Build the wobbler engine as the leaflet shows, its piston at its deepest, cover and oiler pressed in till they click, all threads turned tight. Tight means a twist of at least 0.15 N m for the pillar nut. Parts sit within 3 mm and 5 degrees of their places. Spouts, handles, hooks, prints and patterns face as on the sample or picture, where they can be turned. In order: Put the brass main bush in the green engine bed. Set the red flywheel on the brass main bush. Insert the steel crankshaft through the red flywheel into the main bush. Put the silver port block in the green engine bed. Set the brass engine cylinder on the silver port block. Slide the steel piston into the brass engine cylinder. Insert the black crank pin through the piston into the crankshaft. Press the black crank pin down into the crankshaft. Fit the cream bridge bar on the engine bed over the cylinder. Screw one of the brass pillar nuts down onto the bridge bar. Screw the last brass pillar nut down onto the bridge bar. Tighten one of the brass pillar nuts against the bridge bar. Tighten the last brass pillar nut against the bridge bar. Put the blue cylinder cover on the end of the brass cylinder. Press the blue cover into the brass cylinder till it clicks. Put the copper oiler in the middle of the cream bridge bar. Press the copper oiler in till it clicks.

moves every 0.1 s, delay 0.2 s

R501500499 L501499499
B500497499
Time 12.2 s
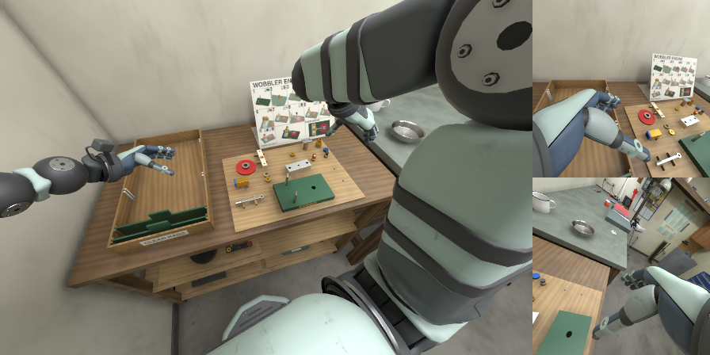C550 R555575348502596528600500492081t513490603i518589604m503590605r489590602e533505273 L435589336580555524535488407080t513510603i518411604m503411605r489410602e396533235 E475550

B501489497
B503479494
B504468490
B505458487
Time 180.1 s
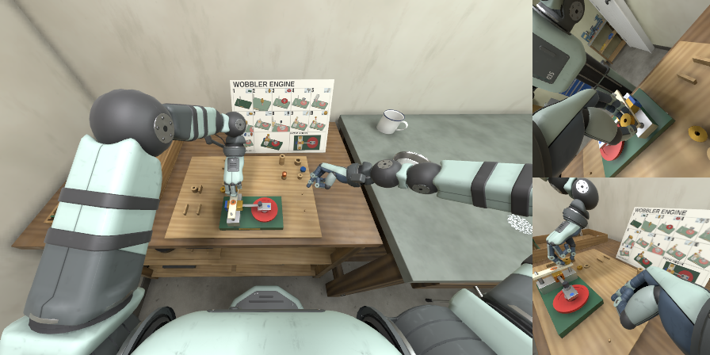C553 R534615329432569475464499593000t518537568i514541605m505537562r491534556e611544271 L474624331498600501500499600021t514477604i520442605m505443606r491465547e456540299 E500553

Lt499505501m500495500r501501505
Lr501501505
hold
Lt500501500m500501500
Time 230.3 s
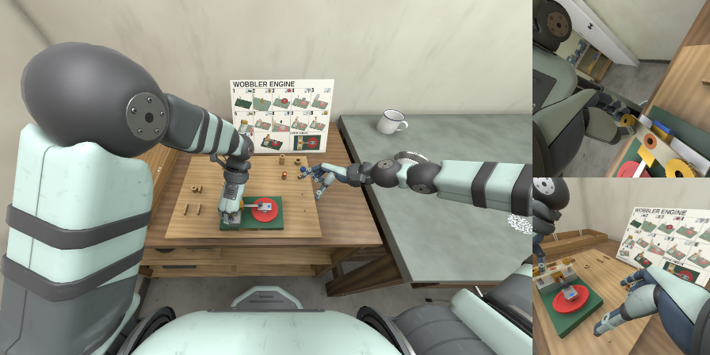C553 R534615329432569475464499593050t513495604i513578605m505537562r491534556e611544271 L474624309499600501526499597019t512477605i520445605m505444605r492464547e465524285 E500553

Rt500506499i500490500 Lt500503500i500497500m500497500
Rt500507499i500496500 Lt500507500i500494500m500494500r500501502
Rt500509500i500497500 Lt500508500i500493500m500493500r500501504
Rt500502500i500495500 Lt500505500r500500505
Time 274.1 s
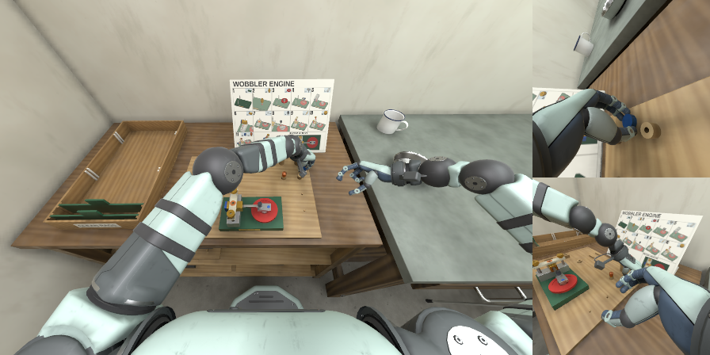C553 R559610326433570475464499593044t513511604i520568605m505567605r491534556e626577251 L540643369493599511415500448019t513478605i520446606m505446606r492466556e477567302 E500553

Lt501488497i499505499
Lm500503498r500500497
Lt501489497i499507498m500505498
Lr500500498
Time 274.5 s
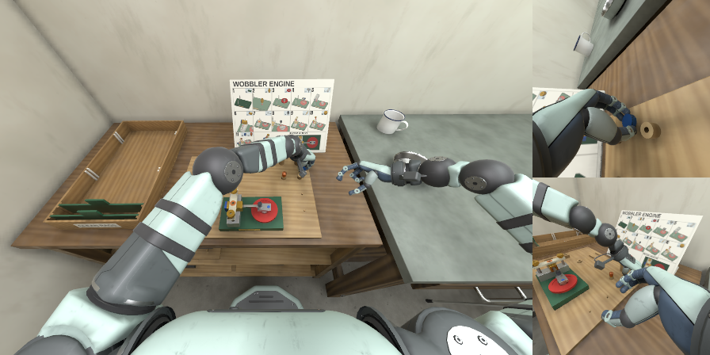C553 R559610326433570475464499593044t513511604i520568605m505567605r491534556e626577251 L540643369493599511415500448018t513476604i520446606m505446605r492466554e477567302 E500553

Lr500500498
Lr500500498
Lt501489497r500500498
Lm500505498r500500498
Lt501488497i499507498r500500498
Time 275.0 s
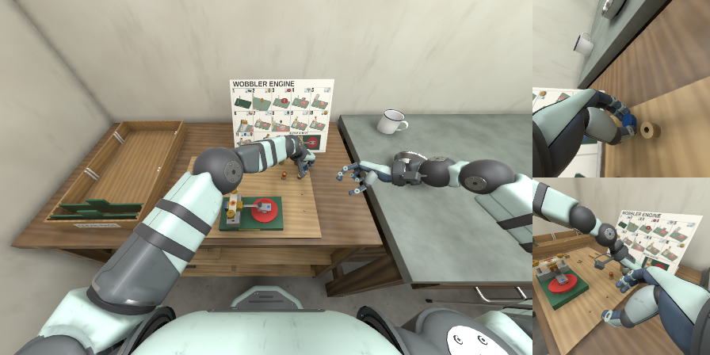C553 R559610326433570475464499593044t513511604i520568605m505567605r491534556e626577251 L540643369493599511415500448017t513476604i520446606m505446605r492466551e477567302 E500553

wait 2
Lr500499499
L498499499
L496499499
hold
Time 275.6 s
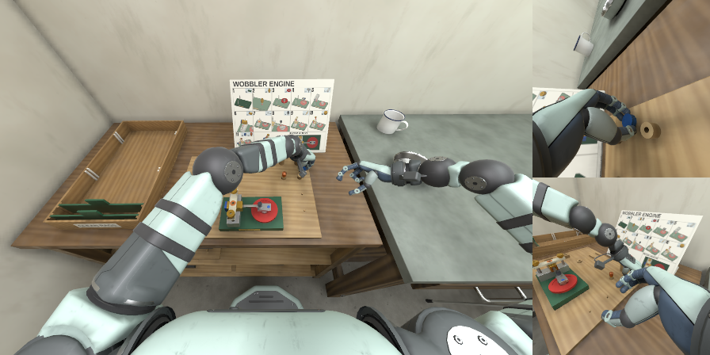C553 R559610326433570475464499593044t513511604i520568605m505567605r491534556e626577251 L540643369493599511415500448017t513476604i520446606m505446605r492465548e477567302 E500553

Lr500499499
hold
hold
R496502498500501500500t500502500i500498500m500498500 L496494498500499499500
R492506497500502500500t500505500i500495500m500495500 L493487497499498497500
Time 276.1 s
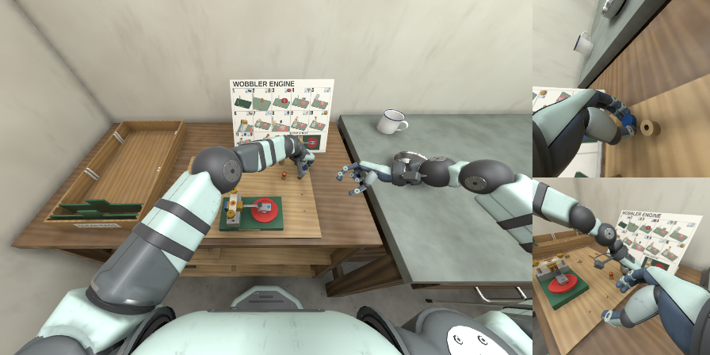C553 R559610326433570475464499593044t513511604i520568605m505567605r491534556e626577251 L539643369493599511415500448017t513476604i520446606m505446605r492464547e477567302 E500553

R484513496500503500500 L486481495496495492500
R475519494500505500500t500505500i500495500m500495500 L480478491493493488500
R466524493500507500500t500504500i500495500m500495500 L473477487492492485500e452478508
R462528491500509499500t500504500 L469478484492492485500e446481505
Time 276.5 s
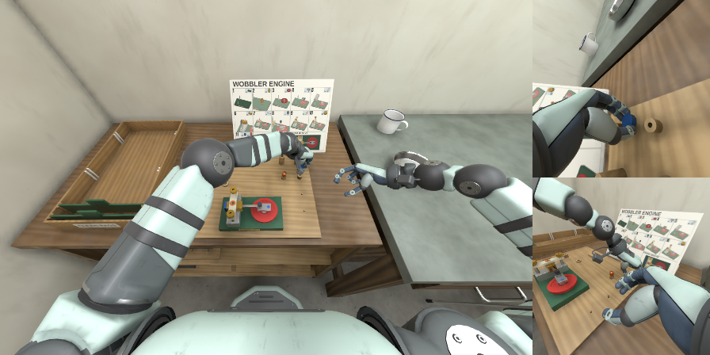C553 R556613326432570477467499594036t513515604i520564605m505563605r491534556e626577250 L536639368498600508417503445017t513476604i520446606m505446605r492464547e471561303 E500553

R459531491500511500500t500502500i500499500m500499500 L466478482492492485500
R460531491501511500500t501511498i500494499m500495499r500500498 L466480480492492485500
R461531491501511500500t500501500i500499500m500500501r501500500e492525518 L465481479492492485500
R462531492500512500500t500508498i500495499m500496499r500500499 L463482479492492485500
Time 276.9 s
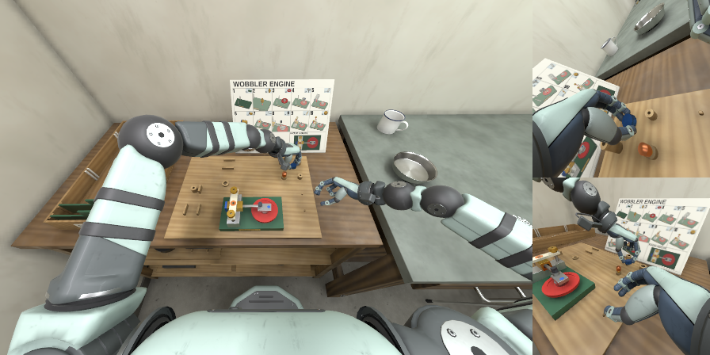C553 R541625323430570486479499598028t513519604i519559605m505559605r491534556e625581253 L525630362520598498426513434017t513476604i520446606m505446605r492464547e449552305 E500553

R466529494500510500500t499496501i500502500m500502500r500500501 L462484479491492485500
R472523496501508499500 L462486478491492485500
R482516497 L462487478492493485500
R490509498 L461487478492493486500
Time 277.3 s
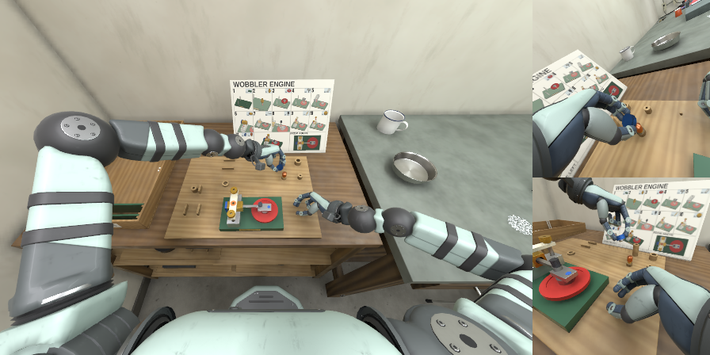C553 R525638320428569497495499600019t513525603i520556605m505556605r492534555e621593261 L510622354542590490439520423017t513476604i520446606m505446605r492464547e425549300 E500553

R496503499500500500500 L462489477491492486500
L463490477491492485500
L463492478492492485500e457519467
Rm500500501 L463494478492492485500e460522464
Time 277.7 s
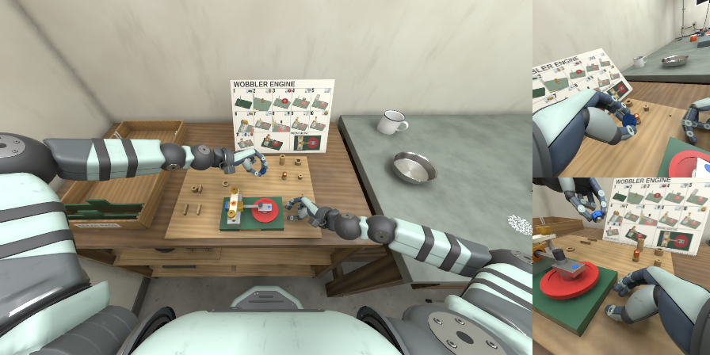C553 R520643320428570500499498600025t512520605i520558605m505558605r492534556e619598264 L494617344562577486454521414017t513476604i520446606m505446605r492464547e404552290 E500553

L464497477492492485500e464523462
Rm500501501 L466498478492492485500e469523461
L468501478491493485500
L469504479491493485500
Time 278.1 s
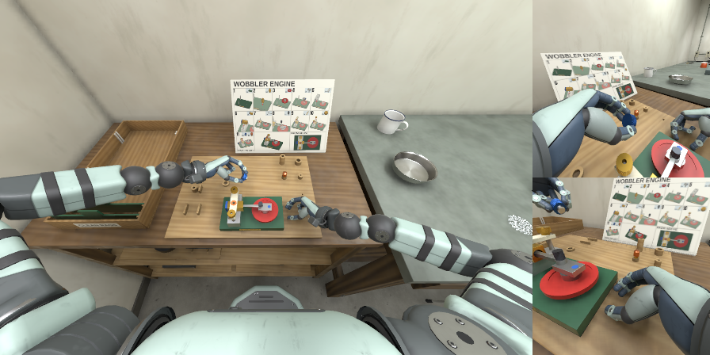C553 R520642320428570500499499600026t512520605i520558605m505558605r492534556e619598265 L479614335579560487470519407017t513476604i520446606m505446605r492464547e387560274 E500553

L471509479492492485500
L473513480492492486500
L478520482492492486500
L483526485492492486500
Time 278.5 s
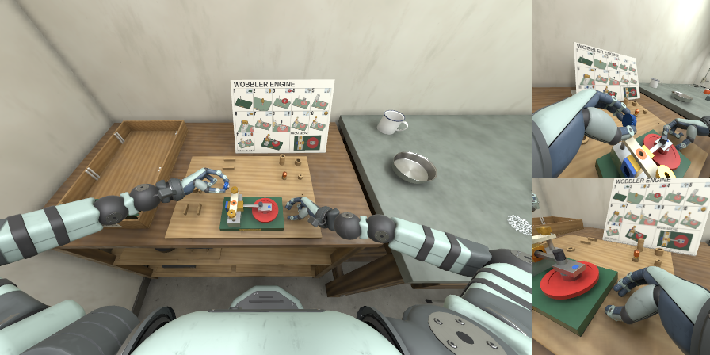C553 R520642320428570500499499600026t512520605i520558605m505558605r492534556e619598265 L466615327592539491485513402017t513476604i520446606m505446605r492464547e377571257 E500553

R500501500 L490533489492493487500
L498535493494494489500
L504525496497496494500
L507513498498498497500
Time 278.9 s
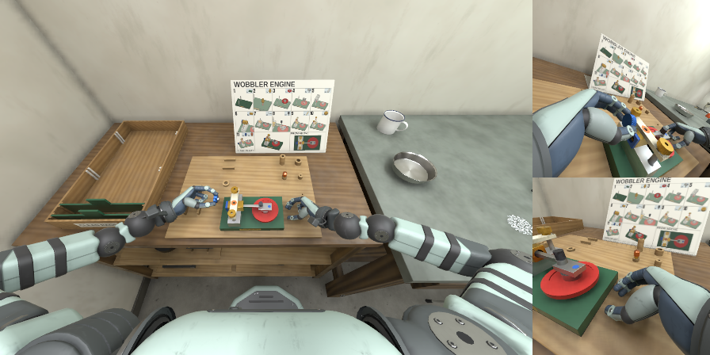C553 R521642321428570500499498600026t512520605i520558605m505558605r492534556e619598265 L459625321598519498498503400017t513476604i520446606m505446605r492464547e376578253 E500553

Rm500502501
Rm500503501 L502500498
hold
hold
